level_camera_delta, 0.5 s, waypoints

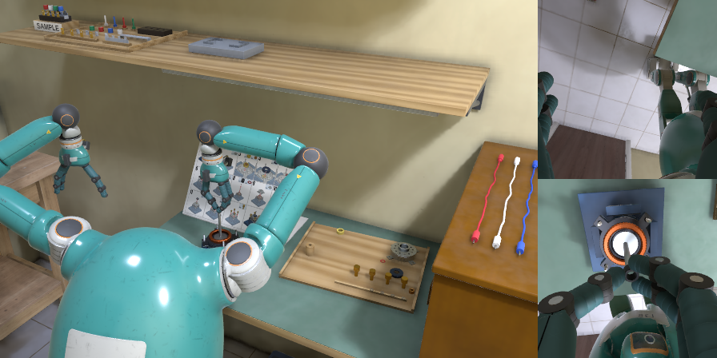R -154 762 1288, 5 100 -2, 87 -6 -49, 3, tips 0 -10 145, 12 9 147, -12 11 147. L -565 720 1312, 0 100 0, 98 0 -22, 126, tips 0 75 145, 12 -74 147, -12 -74 147. Camera 1815, 0 46 89, 100 0 0

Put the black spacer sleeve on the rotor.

R500511501500500500497t500503499i500497498m500496498 L500500500
